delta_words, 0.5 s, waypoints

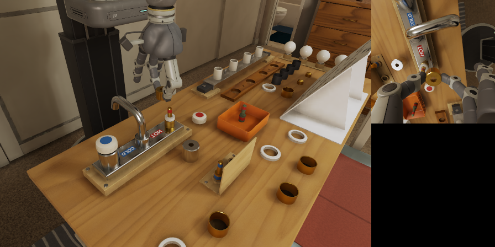R -47 324 583, 0 100 0, -53 0 85, 29, tips 0 -26 174, 30 99 175, 0 26 177, -30 99 175. Base. Camera 468, 3 60 80, 100 -4 0

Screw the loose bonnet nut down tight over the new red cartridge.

R right 21 down 6 near 22 ccw 11 close 15t500536482i500500500m500445466r500500500 B500500500
